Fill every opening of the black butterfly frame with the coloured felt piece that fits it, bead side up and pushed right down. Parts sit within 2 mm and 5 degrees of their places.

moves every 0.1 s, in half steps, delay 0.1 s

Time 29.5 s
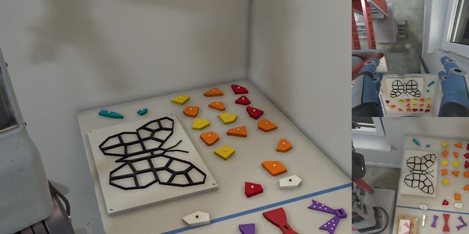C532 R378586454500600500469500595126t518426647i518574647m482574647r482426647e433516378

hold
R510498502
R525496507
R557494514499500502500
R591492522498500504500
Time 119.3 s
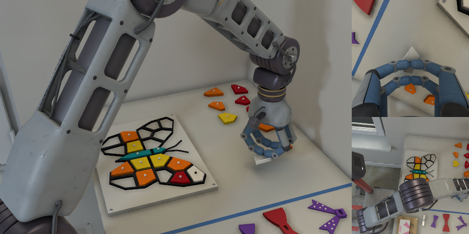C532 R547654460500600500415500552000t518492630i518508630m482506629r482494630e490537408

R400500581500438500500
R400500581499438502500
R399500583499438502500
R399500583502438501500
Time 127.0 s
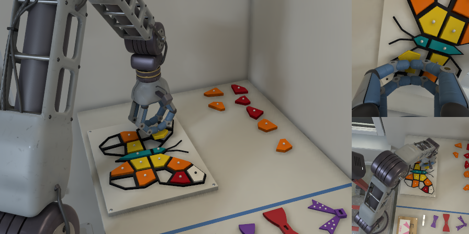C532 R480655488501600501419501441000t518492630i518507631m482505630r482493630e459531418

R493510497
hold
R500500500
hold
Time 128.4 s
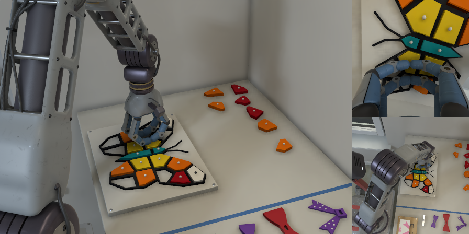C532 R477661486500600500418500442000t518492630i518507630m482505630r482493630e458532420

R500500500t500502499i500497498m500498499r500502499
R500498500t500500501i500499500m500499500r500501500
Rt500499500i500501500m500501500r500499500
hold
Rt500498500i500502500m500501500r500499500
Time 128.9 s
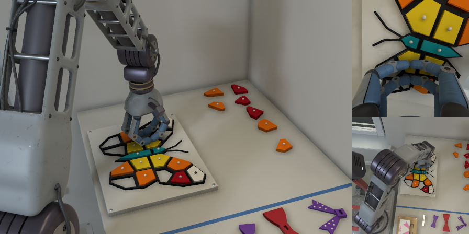C532 R477660486500600500418500442000t518491630i518508631m482507630r482492630e458532420

Rt500496500i500504500m500505500r500497500
Rt500494500i500507500m500508500r500494500
Rt500496500r500494500
hold
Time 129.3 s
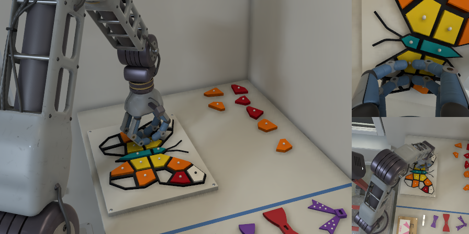C532 R477660486500600500418500442010t518486630i518512630m482512630r482489630e458532420

R503496503
R509486510
R523478523
R548478549
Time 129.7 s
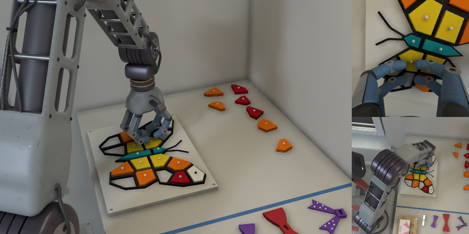C532 R478659487500600500418500442014t518485630i518515631m482515630r482486630e459532420

R572486575499502502500
R585496591499504502500
R588500595500504500500
R590502595
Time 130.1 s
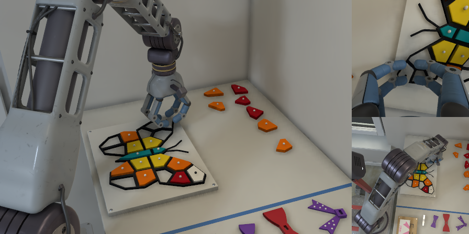C532 R492656502499600500418499443014t518485630i518515631m482515630r482486630e465538427

R590500595501502498500
R590500595501504498500
R588502595
R584506588
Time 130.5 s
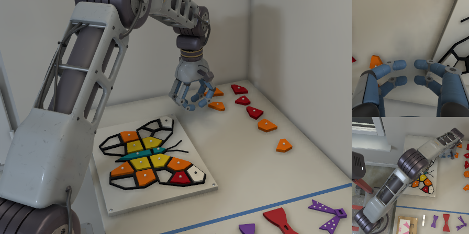C532 R510656521500600499416499445014t518485630i518515631m482515630r482486630e475554440

R571512577503502499500
R549516552
R527518529
R510510513
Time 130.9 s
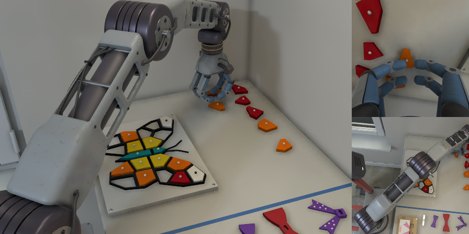C532 R523659534500600500416500446014t518485630i518515631m482515630r482486630e483574450

R502504505500500500500
R500498500
hold
hold
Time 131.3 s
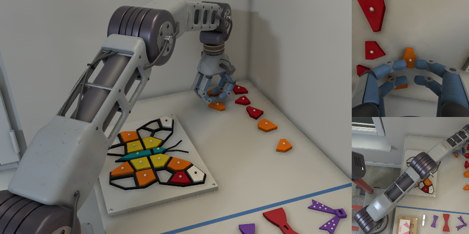C532 R524660535500600500416500446014t518485630i518515631m482515630r482486630e484577452

hold
R500508500t500503500i500498500m500498500r500502500
R498518499t500506500i500495500m500496500r500504500
R498522499t500505500
R498516499t500504500i500495500m500496500r500504500
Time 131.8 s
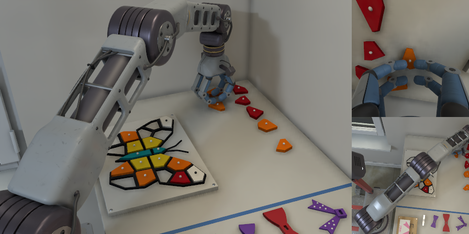C532 R524661535500600500416500446009t518488630i518513631m482513630r482487630e484577452

R500510500t500503500i500495500m500496500r500504500
Rt500503500i500495500m500496500r500504500
Rt500499500i500499500m500496500r500504500
Rm500496501r500504501
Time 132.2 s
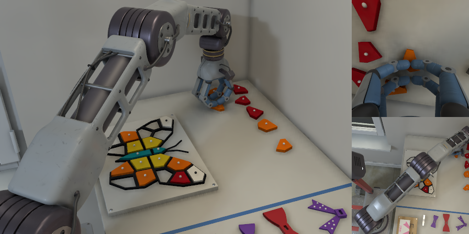C532 R523663535500600500416500446000t518492631i518509631m482509630r482492630e484578452

Rt500501499i500497498m500499499r500501499
Rt500504498i500494497m500496497r500504497
hold
R500492500i500494497
R500476500i500493497m500496498r500504498
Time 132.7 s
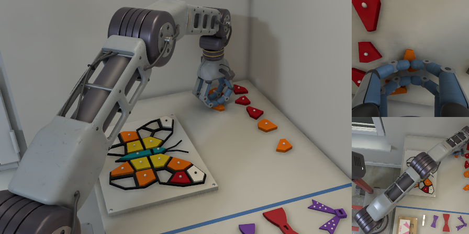C532 R523663535500600500416500446000t518492630i518508631m482507630r482494630e484578452

R492458483500502500500
R479448452500506500500t500504498
R463452419500512500500
R456474396500520500500
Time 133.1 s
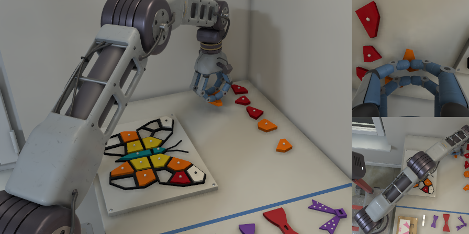C532 R521655529500600500414500448000t518492631i518508631m482506630r482494630e483570448

R450494385500526500500
R449500380500528500500
R448500379500530500500
R448500379497530501500
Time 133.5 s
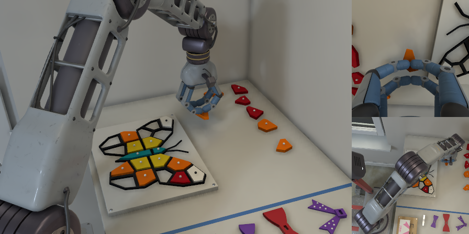C532 R511654506500600501407501464000t518492631i518508631m482506630r482494630e476547433

R448500379497528501500
R449500380497528501500
R449500380497528501500
R451500381497528501500
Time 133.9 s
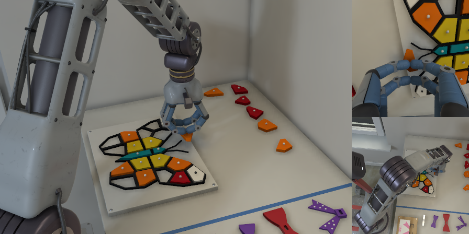C532 R501654482500600501401500484000t518492631i518507631m482506630r482494630e469533418

R451502385500524500500
R455508393500518500500
R462514416499512502500
R477520447
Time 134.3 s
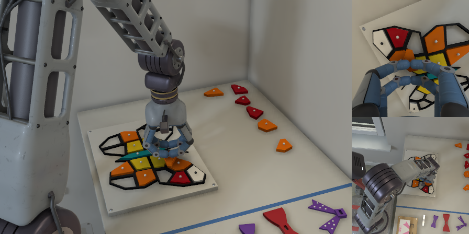C532 R491655460500600501400500499000t518492631i518507631m482506630r482494630e462524403

R489518476
R497512492
hold
R500500500
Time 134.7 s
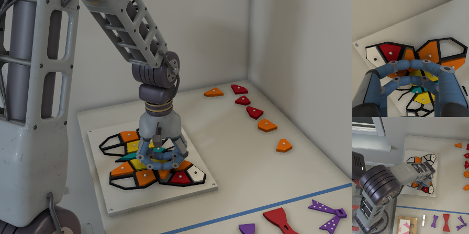C532 R489658455500600500400500501000t518492631i518507631m482506630r482494630e461523400

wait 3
R501504498
R501506498
R501510498
R500514500
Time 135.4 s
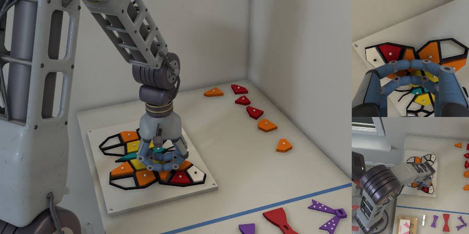C532 R489658454500600500400500501000t518492631i518507631m482506630r482494630e461523401

R500516500
R500514500
hold
hold
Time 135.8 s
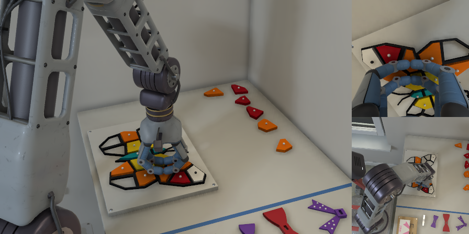C532 R489661454500600500400500501000t518492630i518507631m482506630r482494630e462524402

hold
R500502500t500502499i500497498m500498499r500502499
R500498500t500499500i500499500m500499500r500501500
Ri500501500m500501500r500499500
Rt500499500
Rt500499500i500502500m500501500r500499500
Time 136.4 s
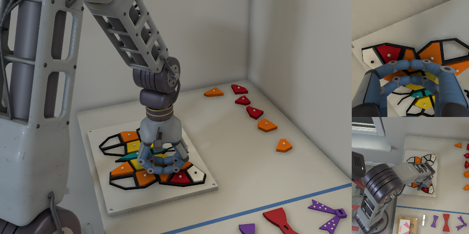C532 R489661454500600500400500501000t518491630i518508631m482507630r482493630e462524402

Rt500496500i500505500m500505500r500495500
Rt500494500i500507500m500507500r500493500
hold
hold
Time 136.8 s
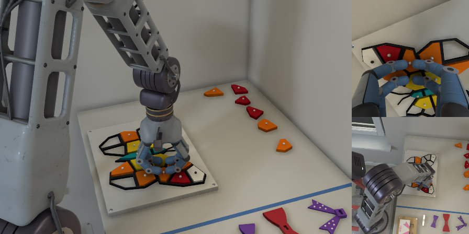C532 R489661454500600500400500501010t518487630i518513631m482512630r482488630e462524402

R510488502m500502501r500498501
R525476508
R558476523
R590484534
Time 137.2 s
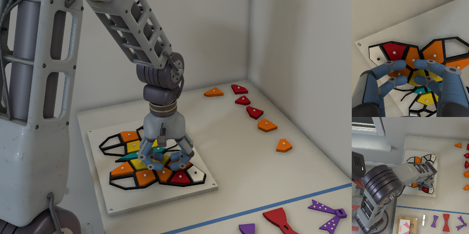C532 R492657455500600500400500501014t518485630i518515631m482515631r482486631e462523401

R613494542500502500500
R620498545
R622502546501502498500
R622500546499502497500
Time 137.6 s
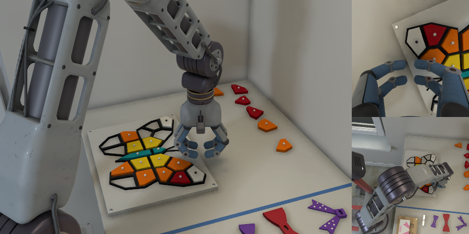C532 R514656464499600500400499501014t518485630i518515631m482515631r482485631e472528407

R622500546
R621502548501502498500
R622502546
R620502545501502498500
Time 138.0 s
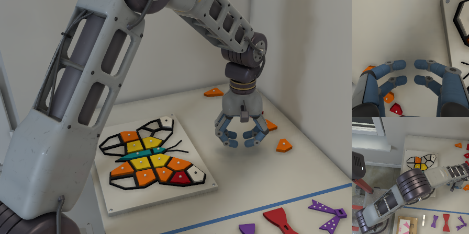C532 R539656473500600500400500503014t518485630i518515631m482515631r482485631e486538414

R613504542500502500500
R599510538
R571516528
R541520516
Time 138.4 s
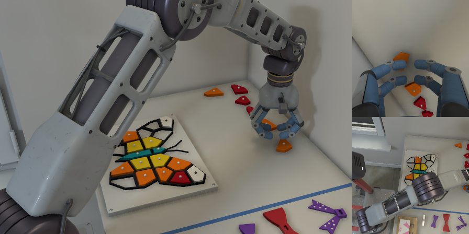C532 R560657481499600500400499504014t518485630i518515631m482515631r482485631e499552421

R517512507
hold
hold
hold
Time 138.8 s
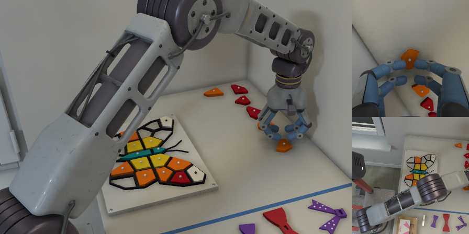C532 R564660483500600500400500504014t518485630i518515631m482515631r482485631e503557423

hold
R500510500t500502500i500498500m500498500r500502500
R500518500t500506500i500495500m500495500r500505500
R500522500m500495500r500505500
R500516500i500495500m500495500r500505500
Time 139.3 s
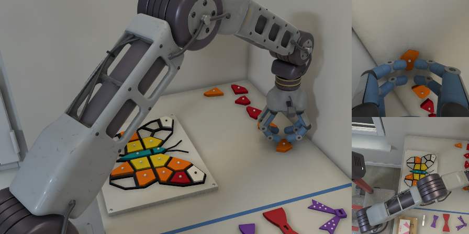C532 R564661483500600500400500504010t518487630i518514631m482513631r482487631e503557423

R500510500t500503500i500495500m500495500r500505500
Rt500503500i500495500m500495500r500505500
Rt500501500i500495500m500495500r500505500
Rt500500499i500497498m500498498r500502498
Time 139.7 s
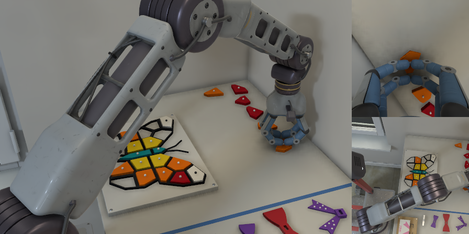C532 R564663483500600500400500504001t518492631i518508631m482508631r482493631e504558424

Rt500502497i500495496m500496496r500504496
hold
Rt500505498i500494497m500494497r500506497
R500492500
R500474500
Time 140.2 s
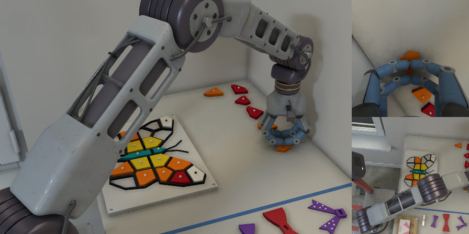C532 R564664483500600500400500504000t518491630i518507630m482506630r482494630e504558424

R479456504501498498500
R441448510500492500500
R403456519500484500500
R379478522500474500500
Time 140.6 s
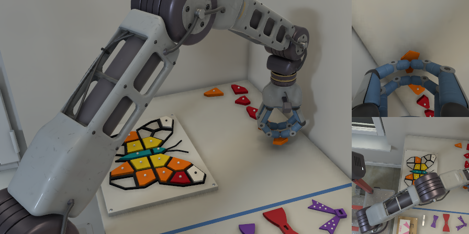C532 R559656483500600500400500502000t518492631i518508631m482506630r482494630e499553422

R368494524500468500500
R363500524500466500500
R363500524499466502500
R363500524499464502500
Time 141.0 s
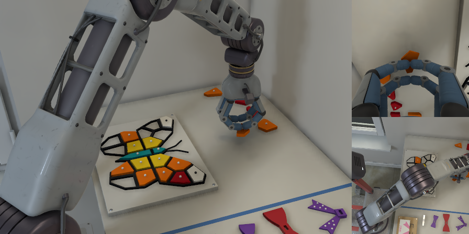C532 R534654488501600500402501482000t518492631i518508631m482506630r482494630e485543422

R366500523499464502500
R366500523500464500500
R366500523500466500500
R364500522499466502500
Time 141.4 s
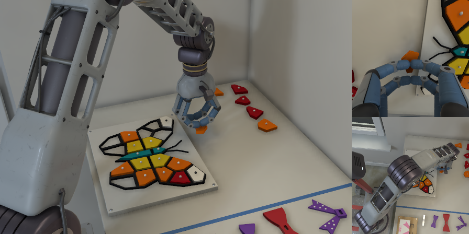C532 R506654493501600500409501458000t518492631i518507631m482506630r482494630e472537423

R369502520499470502500
R378508519499476502500
R403514517502484501500
R438520512
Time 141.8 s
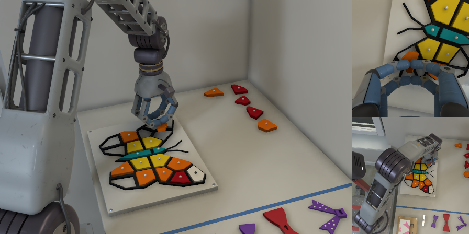C532 R480654497501600500420500440000t518492631i518507631m482506630r482494630e459535424

R472518505
R490510502
hold
hold
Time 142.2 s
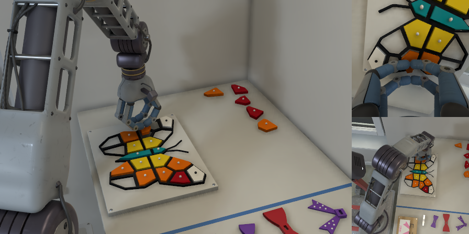C532 R472657498500600500422501437000t518492631i518507631m482506630r482494630e456536426

R500500500
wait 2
R502504501500498500500
R502506501500496500500
R502510501
R500514500
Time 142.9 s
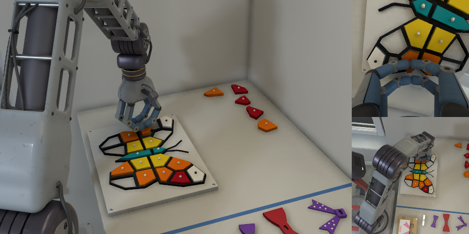C532 R472658498500600500423500436000t518492631i518507631m482506630r482494630e456536427

R500516500
R500514500
hold
hold
